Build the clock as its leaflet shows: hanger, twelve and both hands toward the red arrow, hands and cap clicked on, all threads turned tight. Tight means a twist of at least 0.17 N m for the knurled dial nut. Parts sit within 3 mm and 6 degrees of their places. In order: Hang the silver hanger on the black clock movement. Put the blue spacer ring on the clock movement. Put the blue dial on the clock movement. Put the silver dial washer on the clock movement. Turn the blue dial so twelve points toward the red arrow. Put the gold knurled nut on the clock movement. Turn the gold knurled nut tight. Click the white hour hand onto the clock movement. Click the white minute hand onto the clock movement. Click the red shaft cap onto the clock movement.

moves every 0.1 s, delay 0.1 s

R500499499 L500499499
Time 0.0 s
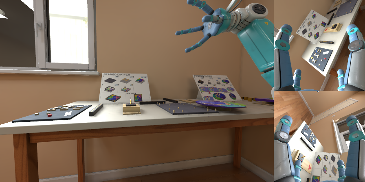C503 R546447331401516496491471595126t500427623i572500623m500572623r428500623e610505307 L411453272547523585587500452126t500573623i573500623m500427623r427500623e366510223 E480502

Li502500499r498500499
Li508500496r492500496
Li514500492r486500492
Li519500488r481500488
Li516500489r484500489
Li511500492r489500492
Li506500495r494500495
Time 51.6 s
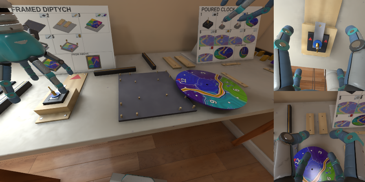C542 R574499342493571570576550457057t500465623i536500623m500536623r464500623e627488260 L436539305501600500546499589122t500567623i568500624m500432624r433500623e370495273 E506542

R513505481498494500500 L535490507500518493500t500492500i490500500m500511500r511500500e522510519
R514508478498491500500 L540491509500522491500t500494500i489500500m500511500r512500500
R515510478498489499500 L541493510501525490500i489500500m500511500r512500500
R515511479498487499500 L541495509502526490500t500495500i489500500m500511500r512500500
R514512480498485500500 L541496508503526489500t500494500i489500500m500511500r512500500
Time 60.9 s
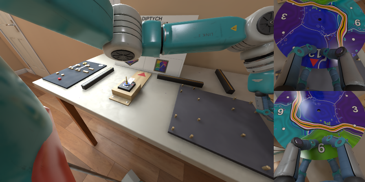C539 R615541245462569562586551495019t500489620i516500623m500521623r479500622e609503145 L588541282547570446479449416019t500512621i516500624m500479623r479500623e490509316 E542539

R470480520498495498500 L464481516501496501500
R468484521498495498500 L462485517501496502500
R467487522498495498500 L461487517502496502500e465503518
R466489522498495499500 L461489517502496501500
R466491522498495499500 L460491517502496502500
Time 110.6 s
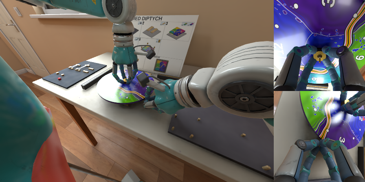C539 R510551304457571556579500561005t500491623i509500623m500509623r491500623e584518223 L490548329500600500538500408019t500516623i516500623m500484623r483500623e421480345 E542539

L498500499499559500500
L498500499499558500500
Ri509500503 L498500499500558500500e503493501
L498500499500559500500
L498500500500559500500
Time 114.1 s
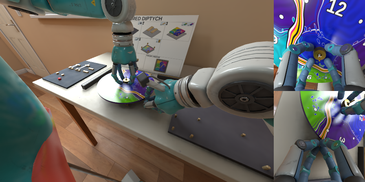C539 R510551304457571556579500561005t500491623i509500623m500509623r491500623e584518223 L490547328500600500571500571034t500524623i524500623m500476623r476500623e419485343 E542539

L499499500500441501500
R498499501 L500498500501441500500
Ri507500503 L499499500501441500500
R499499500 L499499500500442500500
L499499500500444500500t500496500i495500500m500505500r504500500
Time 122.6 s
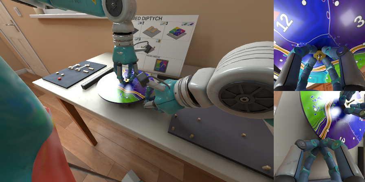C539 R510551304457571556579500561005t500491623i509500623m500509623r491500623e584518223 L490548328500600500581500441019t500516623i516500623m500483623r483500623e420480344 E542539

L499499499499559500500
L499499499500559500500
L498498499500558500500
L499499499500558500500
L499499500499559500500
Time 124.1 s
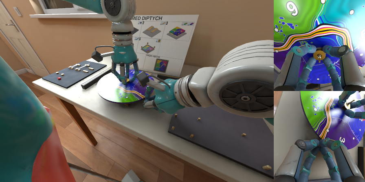C539 R510551304457571556579500561005t500491623i509500623m500509623r491500623e584518223 L490547328500600500401500512025t500519623i518500624m500481623r480500623e422473346 E542539

Li505500500r497500500
L500499500500496500500
L500498500500484500500t500501500
L500498499500470500500t500501500
L499498499500455500500
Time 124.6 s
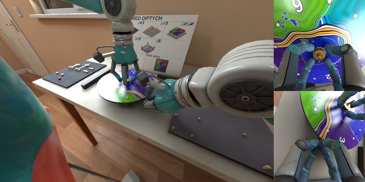C539 R510551304457571556579500561005t500491623i509500623m500509623r491500623e584518223 L490547328500600500400500495032t500522623i523500624m500477623r477500623e422473346 E542539

L499498500500446500500
L499499500500442500500
L500499500501441500500e499502500
L500499500501441501500
L499498499500442501500
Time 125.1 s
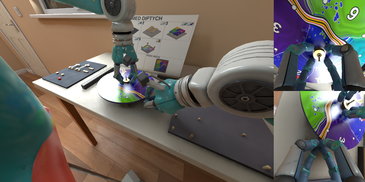C539 R510551304457571556579500561005t500491623i509500623m500509623r491500623e584518223 L490547328500600501453501412032t500523623i524500624m500477623r477500623e421476345 E542539

L499499499500442500500
L499499500500441500500
L499499500500441500500
L499499500501442500500
L500499499501442500500
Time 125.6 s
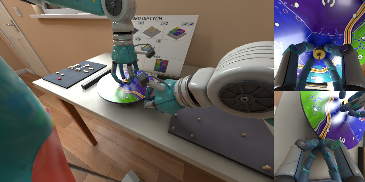C539 R510551304457571556579500561005t500491623i509500623m500509623r491500623e584518223 L490547328500600500558500419032t500523623i524500624m500477623r477500623e421479345 E542539

L500499499500441500500
L499499500500441500500e499503499
L499499500501441500500
L499498500501441501500
L499499500500442501500
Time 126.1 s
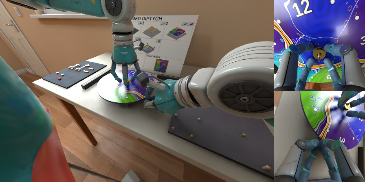C539 R510551304457571556579500561005t500491623i509500623m500509623r491500623e584518223 L490547328500600500599500516032t500523623i524500624m500477623r477500623e420482344 E542539

L499499500500442500500
L500499499501441500500
L500499499500441500500
L499499500500441500500
L499499500501442501500e498505499
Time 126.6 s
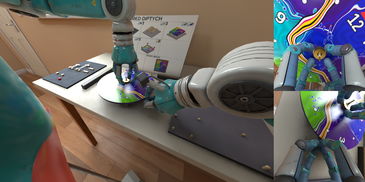C539 R510551304457571556579500561005t500491623i509500623m500509623r491500623e584518223 L490547328500600499529500596032t500523623i524500624m500477623r477500623e419487343 E542539

L499499499501442501500
Ri508500503 L500499500500441500500
L499499500500444500500t500496500i494500499m500505500r505500500
L499499500500455500500
L500499499500468500500t500496500i494500500m500505500r505500500
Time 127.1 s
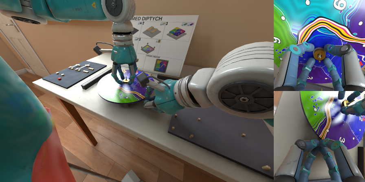C539 R510551304457571556579500561005t500491623i508500623m500509623r491500623e584518223 L490547328500600500431500572029t500521623i522500623m500479623r479500623e418491342 E542539

L499499499500483500500t500496500i495500500m500505500r505500500
L499499500t500496500i496500500m500505500r501500500
L499499500t500496500i495500500m500501500
Lt500494497i490500496m500511495r511500495
L499499500500504500500t500487492i480500488m500522487r523500487
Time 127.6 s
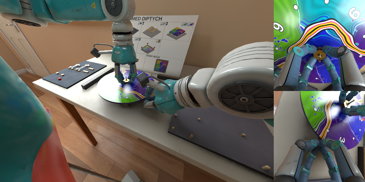C539 R510551304457571556579500561005t500491623i509500623m500509623r491500623e584518223 L490547328500600500417501556022t500517624i516500624m500482624r481500624e418492341 E542539

L500499500500517500500t500482489i474500482m500528481r529500482
L500499500500531500500t500483490i475500483m500527482
L500498500500545500500i476500484m500526483r527500483
L499498500500554499500m500526484r526500484
L500498500500558499500
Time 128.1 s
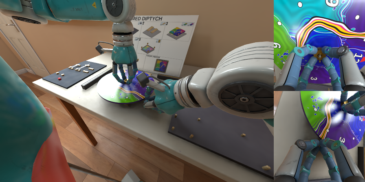C539 R510551304457571556579500561005t500491623i509500623m500509623r491500623e584518223 L490548328500600500458500591018t500516622i515500623m500484622r483500623e419491342 E542539

L500498499500559500500e502489504
L500498499499559500500
L500498499499559500500
L500499499500559499500t500482489i473500482m500528482r528500482
L499502499499559499500i474500482m500526482r527500482
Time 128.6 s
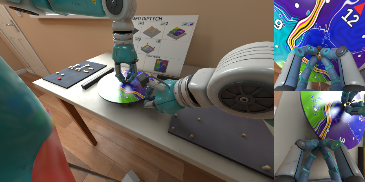C539 R510551304457571556579500561005t500491623i509500623m500509623r491500623e584518223 L490547328500600500562500578012t500512621i514500622m500487622r486500622e419485343 E542539

L499502499499558500500t500484490i473500481m500527481r528500481
L499502499500558500500t500484489i472500479m500528479r528500479
L499502499499559500500t500483488i471500478m500529478r529500478
L499502499499559500500t500482488i470500477m500530477r530500477e502492502
L499502499499559499500t500482487i469500476m500531476r531500476
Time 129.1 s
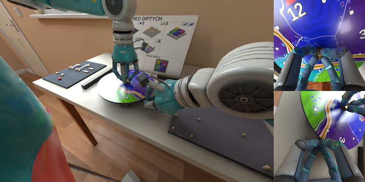C539 R510551304457571556579500561005t500491623i509500623m500509623r491500623e584518223 L490547329499600500598501480012t500512620i514500622m500487622r486500622e420482344 E542539

L499502499499559500500
L499502499499559500500
L499502499499559500500
L499502499499559500500
L499502499499559500500
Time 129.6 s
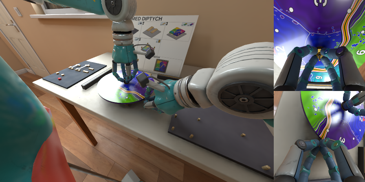C539 R510551304457571556579500561005t500491623i509500623m500509623r491500623e584518223 L490547329500600501525501403012t500512620i514500622m500487622r486500622e421478345 E542539

L499502499499559500500
L499502499499554500500
L499502499499540500500e502495501
L500499500500488500500
hold
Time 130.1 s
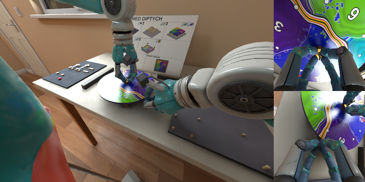C539 R510551304457571556579500561005t500491623i509500623m500509623r491500623e584518223 L490547329501600501446501416012t500512620i513500622m500487622r486500622e421475345 E542539

Ri507500503
hold
hold
L499499500500506500500
L499499500500512500500
L499500500500515500500t500483489i471500479m500528479r529500479
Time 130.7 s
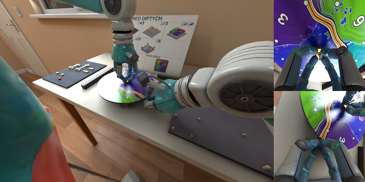C539 R510551304457571556579500561005t500491623i509500623m500509623r491500623e584518223 L490547329501600501459501409012t500512621i513500622m500487622r486500622e421476345 E542539

L499500500500516500500t500482488i470500477m500530477r531500477
L499499500500497500500t500481486i469500475m500531475r532500475
hold
hold
hold
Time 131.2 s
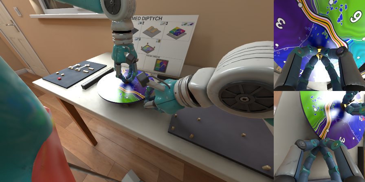C539 R510551304457571556579500561005t500491623i509500623m500509623r491500623e584518223 L490547328501600501452501412012t500512621i513500622m500487622r486500622e421475345 E542539

hold
Lt500481487i470500476m500530476r531500476
Lt500489492i479500485m500521485r522500485
Lt500502500i497500497m500502497r504500497
Lt500511502i510500501m500489501r491500501
Lt500513503i513500502m500487502r489500502
Lt500514503i514500502m500487502r487500502
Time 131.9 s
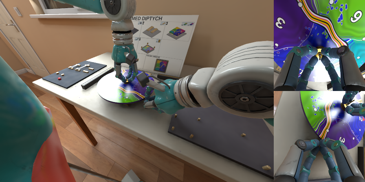C539 R510551304457571556579500561005t500491623i509500623m500509623r491500623e584518223 L490547329501600501452501412019t500517621i516500621m500484621r484500621e421475345 E542539

Lt500506501i507500501m500493501r493500501
Lt500501500i502500500m500498500r498500500
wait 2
R500499500 L500498500t500499500
R501499497 L500496500
R504499494i507500503 L500493499
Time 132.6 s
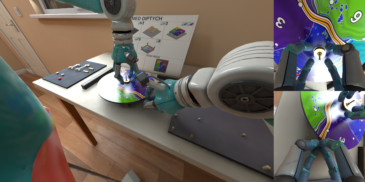C539 R510551304457571556579500561005t500491623i509500623m500509623r491500623e584518223 L490546329501600501452501412037t500525623i525500623m500475623r475500623e421475345 E542539

R507499490 L499489499
R509499488i498500500 L500487499
R508499489i495500498 L500489499
R505499492i494500497 L499493500
R502499496 L499496500
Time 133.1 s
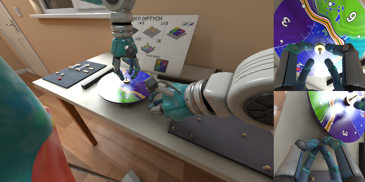C539 R514551299457570556579500561005t500491623i513500626m500509623r491500623e588519218 L490542328501600501452501412036t500525623i525500623m500475623r475500623e421473345 E542539

R500499498
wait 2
Lt500501501i500500501m500500501r499500500
Lt500508503i510500503m500492503r488500503
Lt500524505i537500503m500476505r463500503
Lt500537502i559500492m500461502r441500493
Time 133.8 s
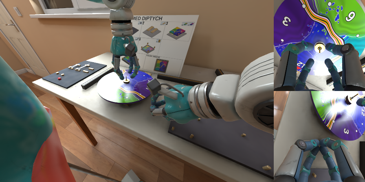C539 R515551298457571556579500561005t500491623i509500623m500509623r491500623e589519217 L490541328501600501452501412040t500527624i527500624m500474624r473500624e421473345 E542539

Lt500536498i555500487m500460498r445500487
Lt500526495i535500486m500472495r466500486
Lt500514496r484500490
Li510500492r491500493
Li508500494r492500493
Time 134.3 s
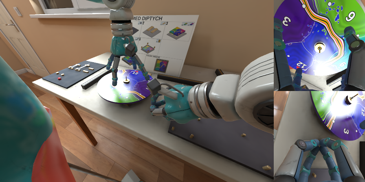C539 R515551298457571556579500561005t500491623i509500623m500509623r491500623e589519217 L490541328501600501452501412126t500570624i588500615m500430624r412500615e421473345 E542539

Lr494500495
R501496500t500493500i507500500m500507500r493500500 L500497500t500492500m500507500
R502491499t500485500i515500500m500515500r485500500 L499495500t500487500m500512500
R505482499500501500500t500484500i517500500m500517500r483500500 L495491502500498500500t500488500m500512500
R510472498499503500500 L489487506500495500500t500491500m500511500
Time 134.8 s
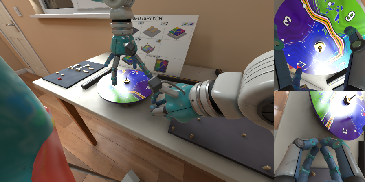C539 R515550298457571556579500561015t500485623i514500623m500514623r486500623e589518218 L490540329501600501452501412118t500566623i596500609m500434624r404500608e421472345 E542539

R515465497498505501500 L481486511500491500500t500494500m500511500
R519463496497507502500t500498500 L473488515500487500500t500495500m500511500
R524464496496510502500 L467491518500483500500t500495500m500511500
R527466495495512502500 L465493520500480500500t500494500m500511499
R530469495495514502500 L465494521500479500500t500493500m500512495
